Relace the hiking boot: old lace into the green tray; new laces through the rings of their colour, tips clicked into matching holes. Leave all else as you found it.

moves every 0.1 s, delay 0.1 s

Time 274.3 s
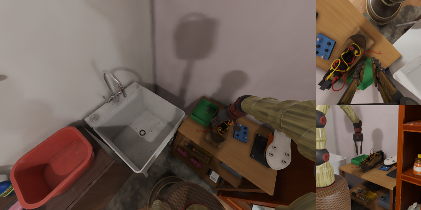C553 R596665336498598517400500491022e562534251 E539554

R479528509491545502500
R478534507496550501500
R480537506500551501500
R484536504501548501500
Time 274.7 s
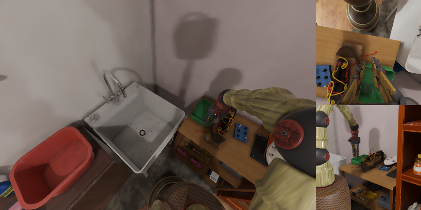C554 R586677340501600499415501552022e562540264 E539554

R490534502501542500500e503515526
R495531500501534500500
R498525499501526500500
R500518498501518500500
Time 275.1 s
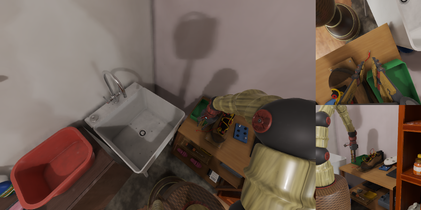C554 R582691342500600499455501589022e562547274 E539554

R500509499501511500500
R500503498
hold
hold
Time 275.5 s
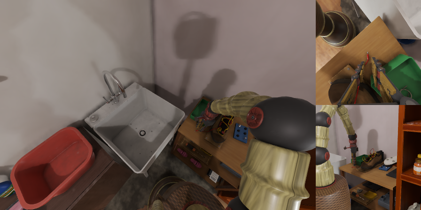C554 R581699342500600499477501597022e563550276 E539554

hold
R499501498500499500500e500507500
R498504497500498500500
R497509496500497500500
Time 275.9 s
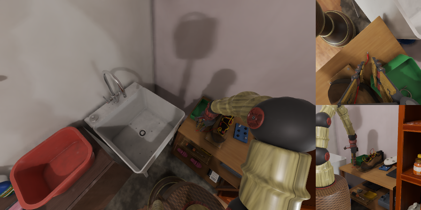C554 R581698342500600499476501597022e563549276 E539554

R497509497501497500500
R498510497
R499507498
R500504499
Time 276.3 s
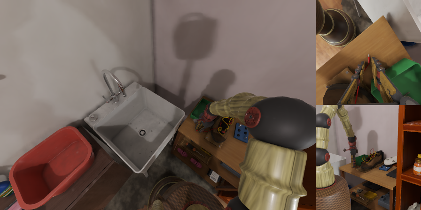C554 R580702341500600500473500596022e563551277 E539554

R500503498
hold
hold
R500501498500500500490
R500501498500500500490
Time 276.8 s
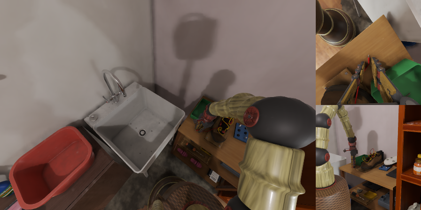C554 R580703341500600500473500596022e563551278 E539554

R500501498500500500490
hold
R500500498500500500490
R500500498500500500494
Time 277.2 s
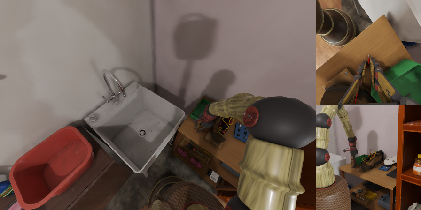C554 R580703341500600500473500596012e563552279 E539554

R500500498500500500494
R500500498500500500494
hold
R500499498500500500490
hold
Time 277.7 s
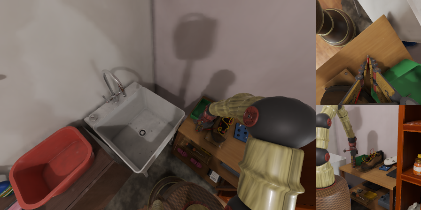C554 R580703341500600500473500596005e563552279 E539554

hold
hold
hold
R501493499
R501485499
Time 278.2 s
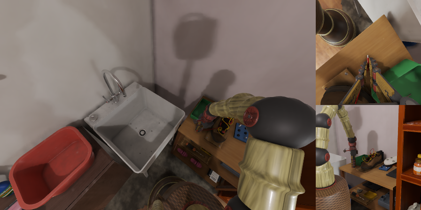C554 R580703341500600500473500596004e563552278 E539554

R503472499500503499500
R506462498501508497500
R513454498501518493500
R521450498501528488500
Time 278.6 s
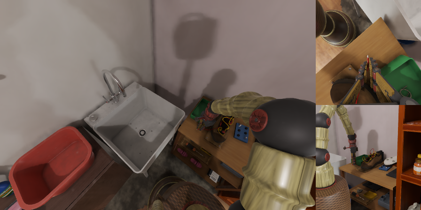C554 R581694341502600500478500597004e562547272 E539554

R528449498499537485500
R533451497497542482500
R535460493493542481500
R535470488490539480500
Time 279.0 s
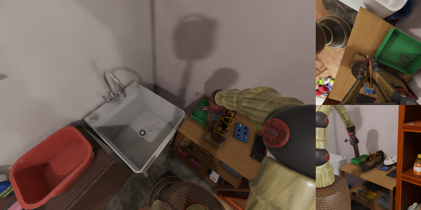C554 R590676341517599496518500598004e559540265 E539554

R535483480487536480500
R535492474485532481500
R532500474484528483500
R528505477484523486500
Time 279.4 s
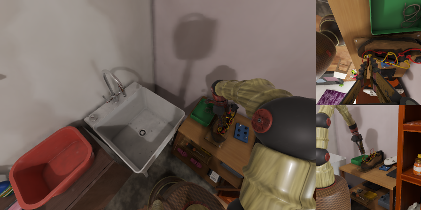C554 R604666334533589468567501574004e561546274 E539554

R518512484486515489500
R509516491490508492500
R502514496493503495500
R500510498496501497500
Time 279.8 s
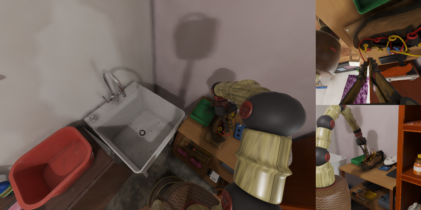C554 R614670327536572441586501552004e566557286 E539554

hold
R501501498
hold
hold
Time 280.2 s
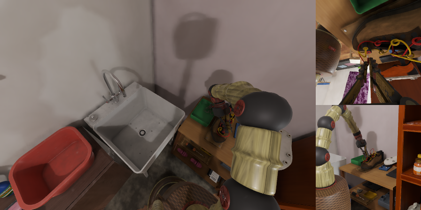C554 R614673326537569438586500551004e566560289 E539554

hold
R501501498
R502503497
R503505496
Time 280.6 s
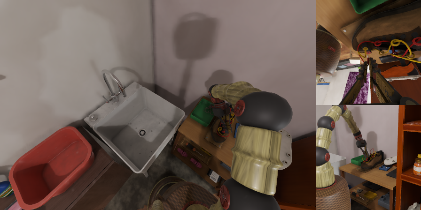C554 R614673326537569438586500551004e567560290 E539554

R503505497
R502504497
R501502498
R500501499
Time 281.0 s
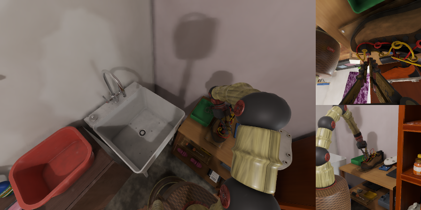C554 R615676325537569438586500551004e567561290 E539554

R499501500
R499500501
R498499502
R497498503
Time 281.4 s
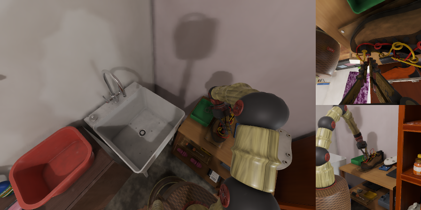C554 R615677326537568437586500551004e567562291 E539554

R496497505
R496496506
R495497506
R496498505
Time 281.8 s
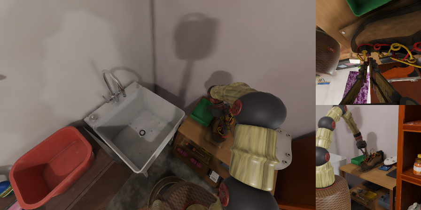C554 R614676328537568437586500551005e567563292 E539554

R497498504
R498498503501500501500
R498498502
hold
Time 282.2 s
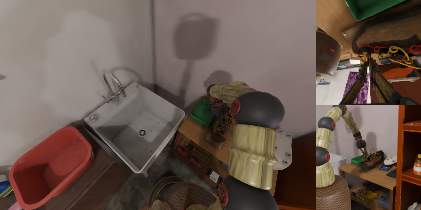C554 R613675329537569437586500551004e566563292 E539554

hold
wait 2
R500499498
R500500497
R500502497
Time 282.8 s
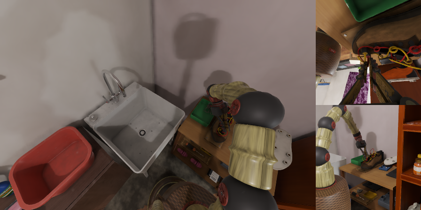C554 R613675330537569438586500551004e566563292 E539554

R500504496
R500504496
R500505496
R500506495
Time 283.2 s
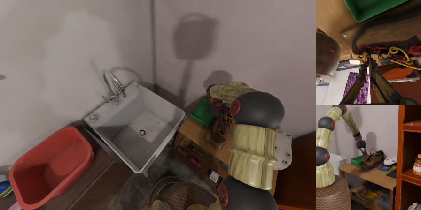C554 R613676329537569438586500551004e566563292 E539554

R500507495
R500506495
hold
hold
R500502497
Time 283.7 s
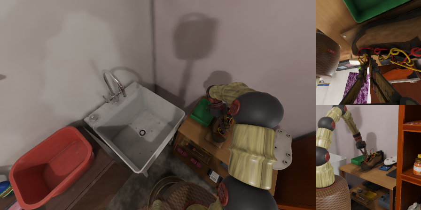C554 R613677329537569438586499551004e566563293 E539554

R499501498
R499499499
R498498500500500501510
R498497500500500501508
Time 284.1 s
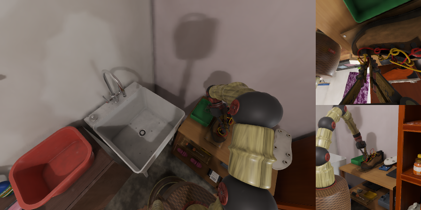C554 R613677329537569438586500551005e566564293 E539554

hold
hold
hold
hold
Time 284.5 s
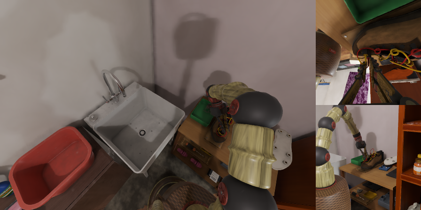C554 R612677330537569438586501551010e566564293 E539554

hold
R501499498
hold
hold
hold
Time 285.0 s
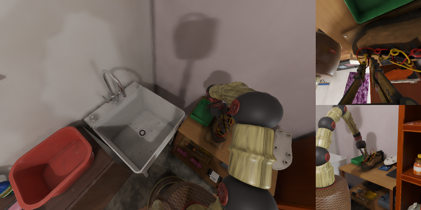C554 R613677329536569438586501551014e566563293 E539554

R499496500
R499492501
R497486504
R496481505500500500508
R495474506
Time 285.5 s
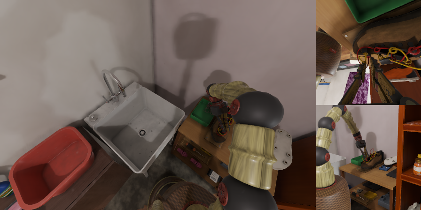C554 R612675330536569438586501551014e566563292 E539554

R495468505501499500500
R496463499504496502500
R497461491507493504500
R498463480511488508500
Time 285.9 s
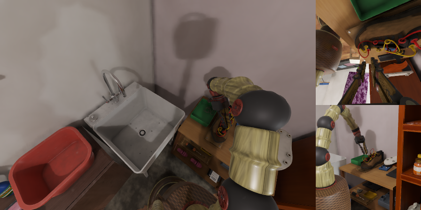C554 R610665333537570439585500552016e563557287 E539554

R498466472513483511531
R501470464514480513500
R505475458513478514500
R510480450511477515500
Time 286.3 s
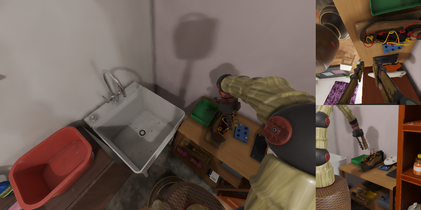C554 R609651325538583459573500568028e559538261 E539554

R513482446510476515500
R514484446508476515500
R513485450506477514500
R510489462503482510500
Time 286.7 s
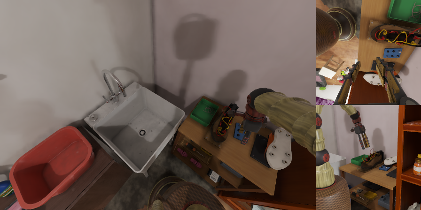C553 R613643305528595485546500589053e553527229 E539554

R506493476501488507500
R503497489
R501498496
hold
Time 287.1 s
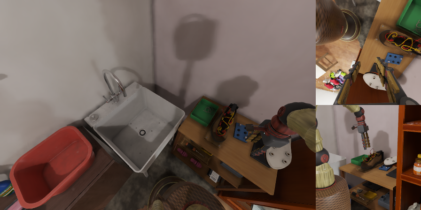C553 R617640292517598496525500597053e549526220 E539554

R499498498500500500500
hold
hold
hold
